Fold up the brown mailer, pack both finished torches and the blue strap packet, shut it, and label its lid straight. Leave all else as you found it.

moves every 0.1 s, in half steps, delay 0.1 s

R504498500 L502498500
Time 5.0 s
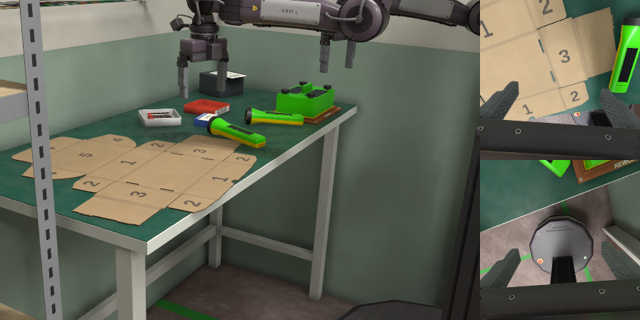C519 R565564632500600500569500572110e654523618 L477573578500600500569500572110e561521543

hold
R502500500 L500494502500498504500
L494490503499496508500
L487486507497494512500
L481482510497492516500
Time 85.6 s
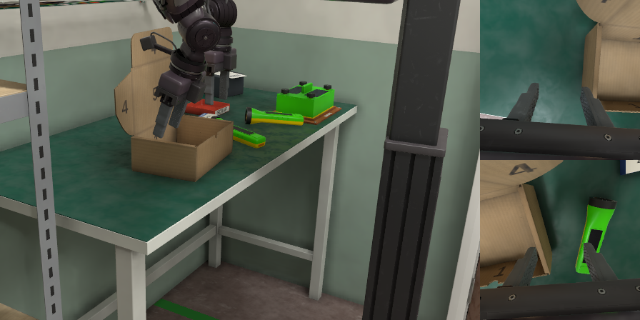C519 R489581602499600501552500585062e538493655 L463578516470594518536494593056e481487431

R565528558498530498500 L514490455504502498500
R541542536500518498500 L506496476
R513546513
R500530502
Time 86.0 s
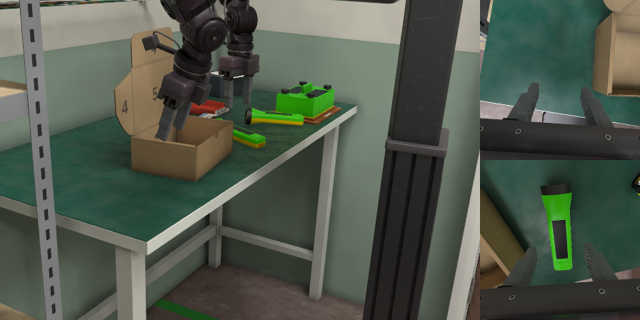C519 R499588611500600500565500576062e548493659 L465576510471594520537492592056e487481424

R502508498500500500500
hold
hold
hold
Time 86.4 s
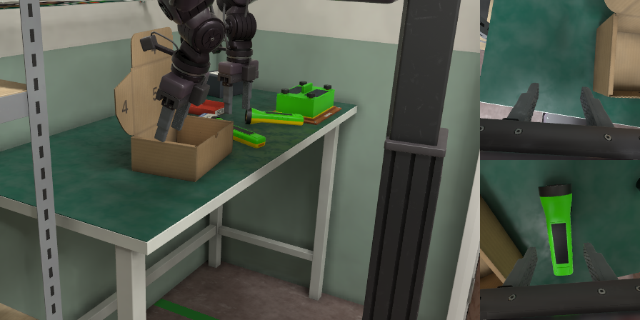C519 R498590611500600500565500576062e548494658 L465577510471594520537492592056e487481424

hold
R500500502 L498502500
L498502500
hold
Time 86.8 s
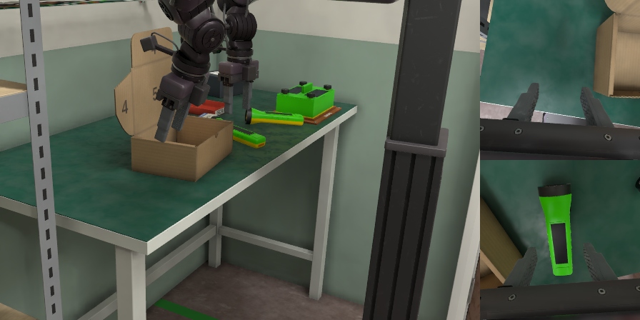C519 R498590611500600500565500576062e548494658 L464577510471594520537492593056e487481424

hold
R504514500
R502532500
R502548500
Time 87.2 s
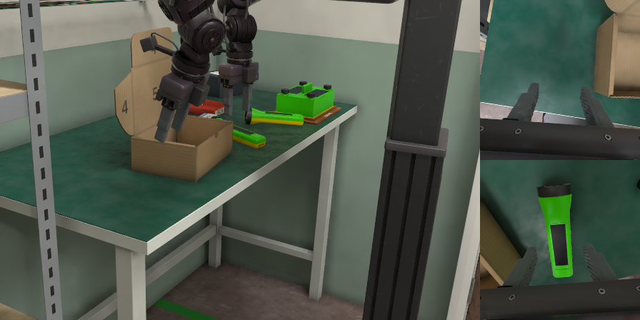C519 R499593611500600500565500576062e548495658 L464577510471594520537492592056e486481425

R502556500
R502552498
R502540500
R502528500
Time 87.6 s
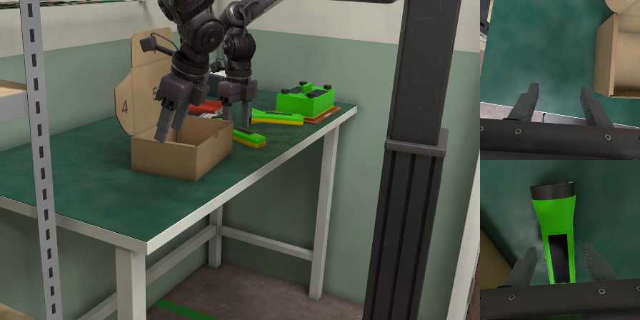C519 R499604611501600500565499576062e548500655 L464577510471594520537492593056e486481425

R502518500e492502497
hold
hold
R502498498
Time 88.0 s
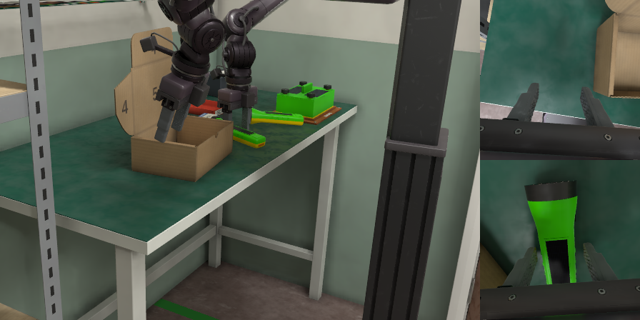C519 R499608611500600500565500576062e547501655 L464577510471594520537492593056e487481425

hold
hold
hold
R502500500500500500474
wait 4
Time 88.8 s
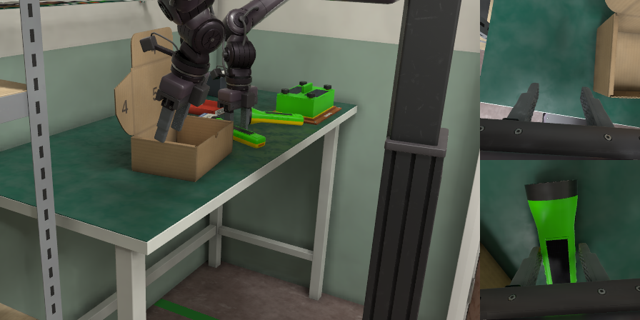C519 R499608611500600500565500576043e547501655 L464577510471594520537492593056e487481425

hold
R502486500
R506462499
R506434499500498502500
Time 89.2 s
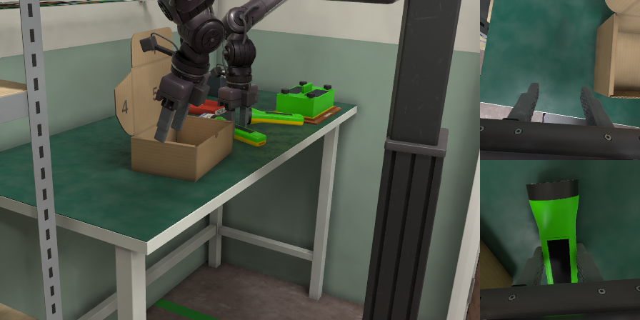C519 R499606611500600500565499576041e547501655 L464577510471594520537492593056e487481425

R504410498500496500500
R497406494504484500500
R488420479506466501500
R479444464508454501500e441476489
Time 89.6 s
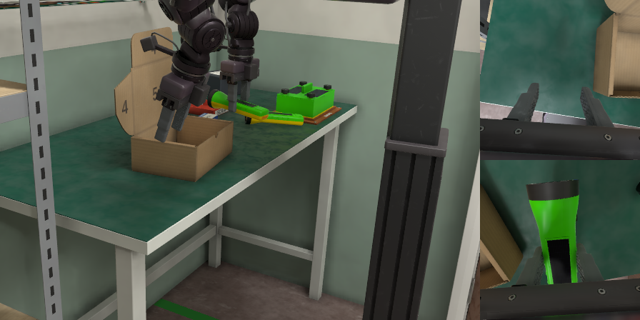C519 R498585608499600502553499585041e547493658 L465577510471594520537492593056e487481425

R476470456510446503500e426474479
R476488452510444503500e420474471
R478496450510444503500e421476465
R478498450510444503500e425478461
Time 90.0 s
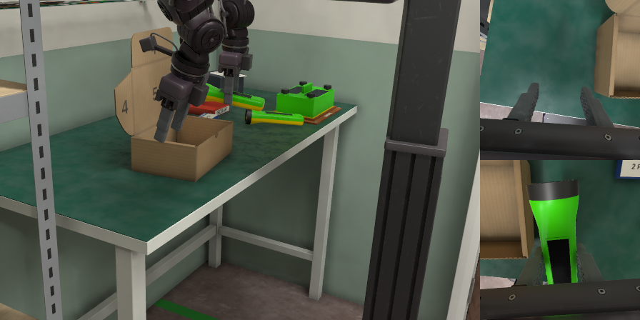C519 R493581599496600508519493598041e534489654 L464577510471594520537492593056e486481425

R478498450510444503500e428476455
R476498450510444503500e434476454
R476498450510444503500e444484455
R478498452510444503500e454492456
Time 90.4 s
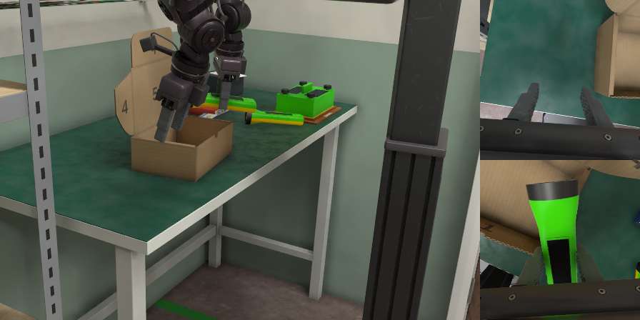C519 R487581588489599512476485596041e518484645 L464577510471594520537492593056e487481424

R478498450510444503500e458496454
R478496450510444505500e464496457
R476496450510444505500e466494455
R476498450510444503500e468492455
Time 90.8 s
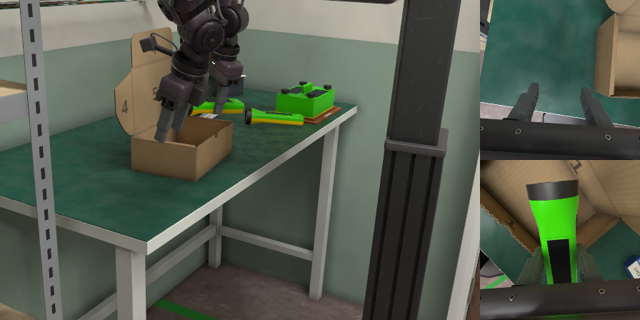C519 R482581577481597514438477575041e508482634 L464577510471594520537492593056e487481424

R479498448510444503500e472494455
R470510455508448503500e483508464
R457532470506456503500
R447554489504470502500
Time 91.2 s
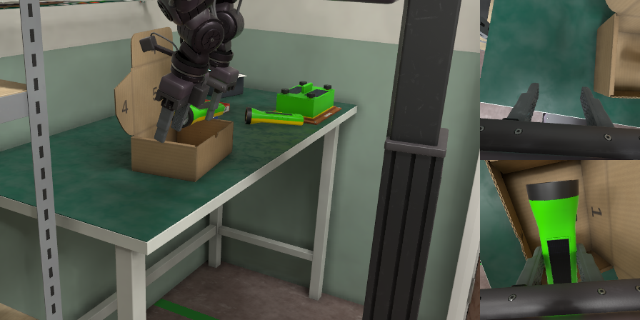C519 R475583566474596511414472542041e502482625 L464577510471594520537492593056e486481425

R443570509502486502500
R452572518
R471564513
R487552509
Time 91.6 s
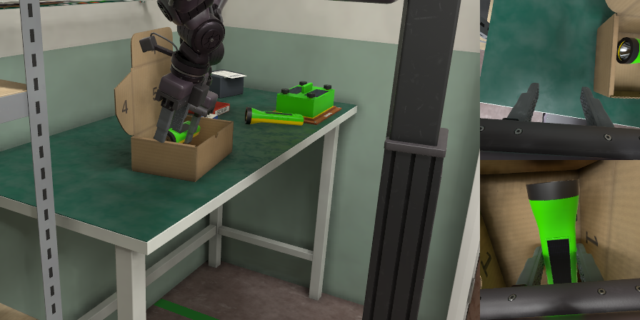C519 R463598567472596510410471532041e502488620 L464577510471594520537492593056e486482425

R496536504
R500520504e499506492
hold
hold
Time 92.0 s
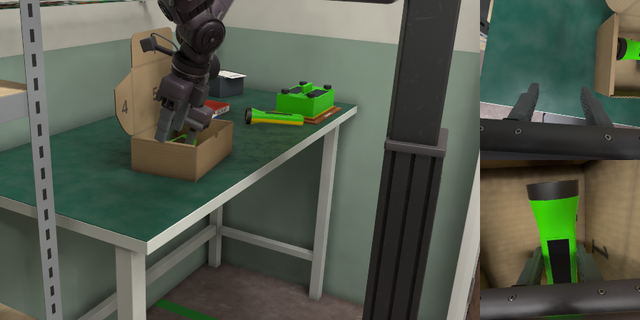C519 R461606568472595510410470533041e502492617 L464577510471594520537492593056e486481425

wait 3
R504498500
hold
hold
R504498502
hold
hold
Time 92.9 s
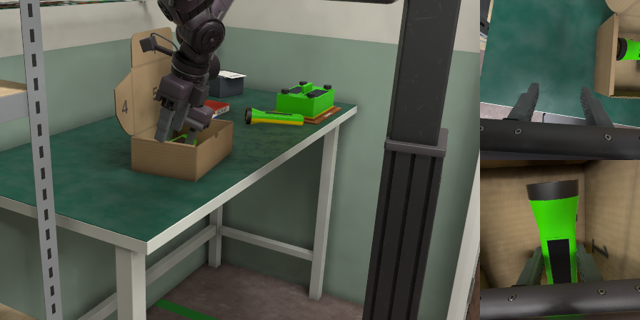C519 R462606568472596510410470533041e502493617 L464577510471594520537492593056e486481425

R502498500500500500515
hold
hold
hold
hold
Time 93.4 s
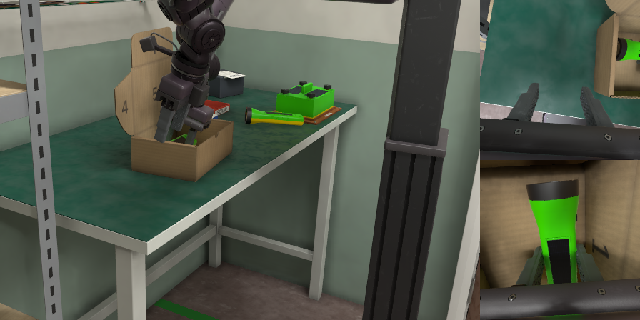C519 R462606568472596510410471533041e502493617 L464577510471594520537492593056e486481425

hold
R506486501
R512464499
R518440496
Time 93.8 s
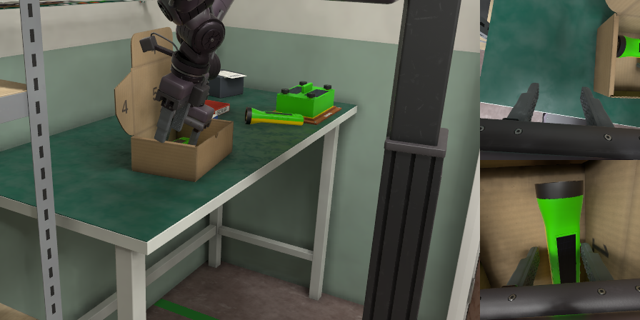C519 R462604568472596510410471533056e502492618 L464577510471594520537492593056e486482425

R525418492e494458518
R534412501500504498500
R544418522498510498500
R552442547496518498500
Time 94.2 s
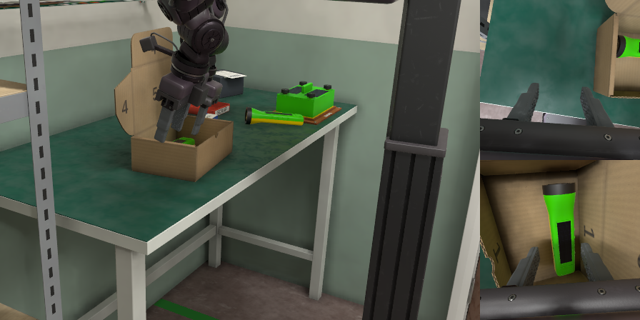C519 R468586568473596510411471535056e503482626 L464577510471594520537492592056e486481425

R556472571494526495500
R557492585493530493500e551486575
R558498588493532493500e559486576
R558500588495530493500e568490572
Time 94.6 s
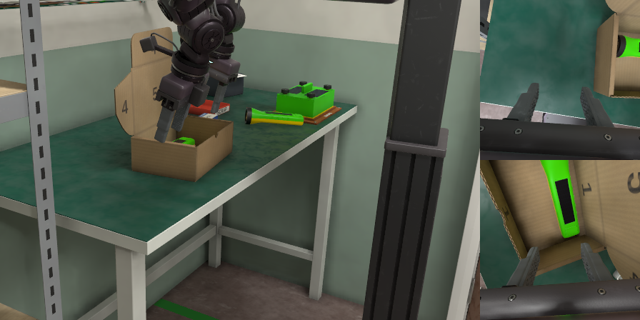C519 R479580581477597510417475550056e511479638 L464577510471594520537492592056e486481425

R559500586495530493500e574488569
R559498586492530495500e587486564
R559498586492530495500e595484561
R559498586495530493500
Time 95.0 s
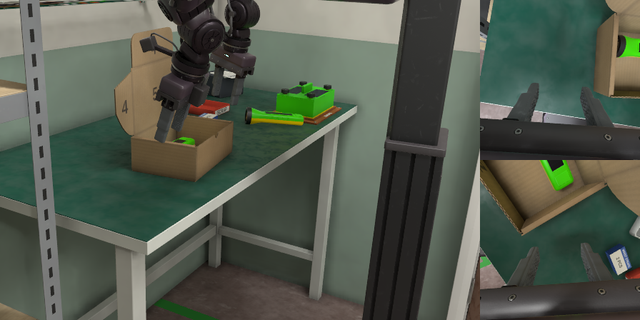C519 R493580603485598510433483572056e534475658 L464577510471594520537492593056e487481424

R556498587495532493500
R557498585492530495500
R557498585492530495500
R559498584494530495500
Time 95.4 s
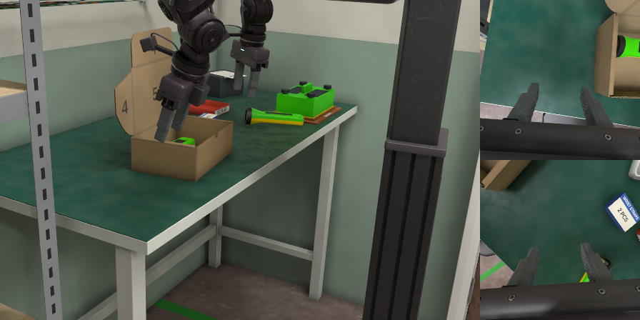C519 R504580620490599508449489585056e552473664 L464577510471594520537492593056e487481424

R559498586495530493500
R557498585495530493500
R555496585494532495500
R553508579494530495500
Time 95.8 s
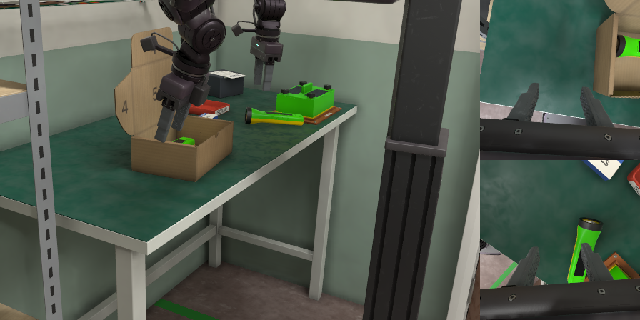C519 R517579639496600504470495595056e575471666 L465577510471594520537492593056e487481425

R550530571494526495500
R535546551496518496500
R516548524498508498500
R504536504
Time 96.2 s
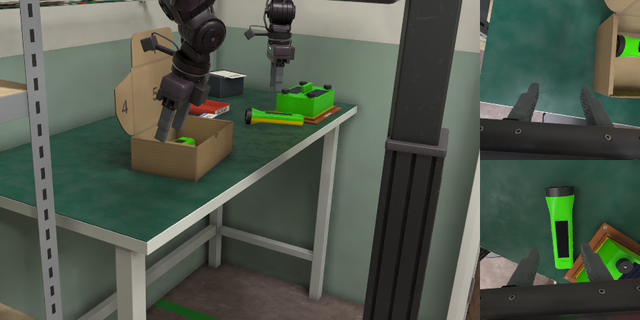C519 R527585654500600500489500599056e585471664 L465577510471594520537492593056e486482425

R500516498
R502502496
hold
hold
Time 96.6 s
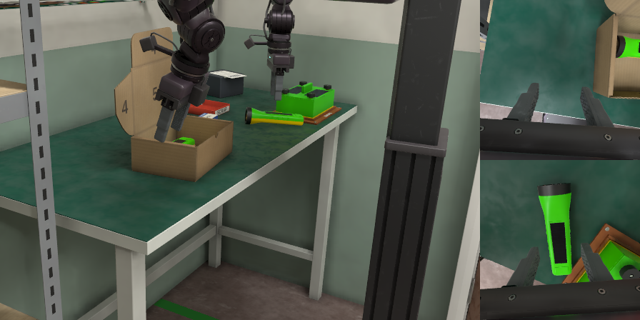C519 R527590655500600500489500599056e583472664 L464577510471594520537492593056e486481425

hold
hold
R498498498
hold
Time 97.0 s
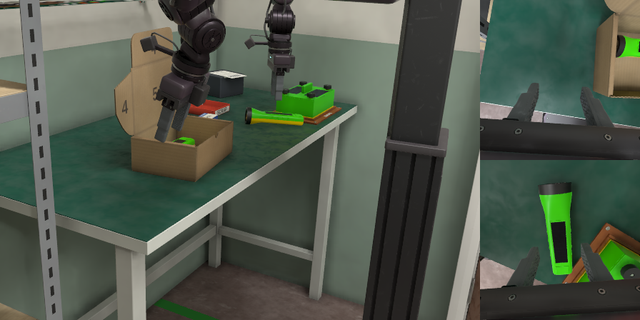C519 R527590655500600500489500599056e583472664 L464577510471594520537492593056e486482425

hold
hold
R500514498500500500506
R500532498
R502548498
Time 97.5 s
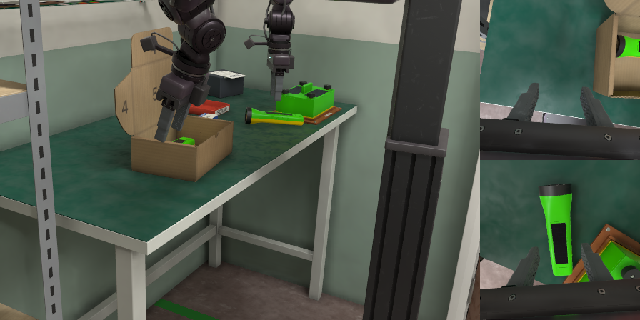C519 R527593655500600500489500599056e580473665 L465577510471594520537492593056e486482425

R502556500
R502552500
R502540500
R502526498
